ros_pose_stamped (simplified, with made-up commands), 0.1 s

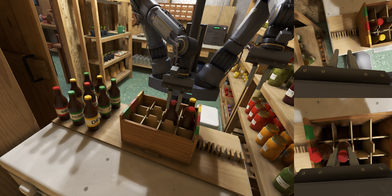R 519 14 185, 26 1 -97, -1 -100 -1, 26. L 422 269 295, 33 -9 -94, -27 -96 0, 23. Base. Camera 979 64 500, -80 -28 -53, -36 93 5
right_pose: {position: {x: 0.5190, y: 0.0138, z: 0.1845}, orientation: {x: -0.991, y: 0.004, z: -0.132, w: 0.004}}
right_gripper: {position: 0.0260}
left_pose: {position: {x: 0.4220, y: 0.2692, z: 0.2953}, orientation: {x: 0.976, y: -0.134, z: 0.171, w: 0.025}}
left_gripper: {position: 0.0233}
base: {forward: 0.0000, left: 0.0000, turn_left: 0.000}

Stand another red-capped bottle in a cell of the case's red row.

right_pose: {position: {x: 0.5185, y: 0.0141, z: 0.1747}, orientation: {x: -0.991, y: 0.004, z: -0.131, w: 0.003}}
right_gripper: {position: 0.0490}
left_pose: {position: {x: 0.4216, y: 0.2691, z: 0.2954}, orientation: {x: 0.976, y: -0.134, z: 0.171, w: 0.025}}
base: {forward: 0.0000, left: 0.0001, turn_left: 0.000}
